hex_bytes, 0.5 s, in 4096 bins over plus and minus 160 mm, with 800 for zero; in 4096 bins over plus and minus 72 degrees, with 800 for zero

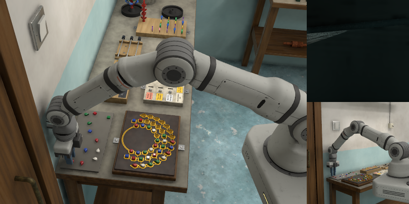R -241 962 698, -1 100 0, 11 0 99, 19. Base. Camera 995, 2 70 71, 100 -3 0

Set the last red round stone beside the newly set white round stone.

80C804873800800800D3C800800800
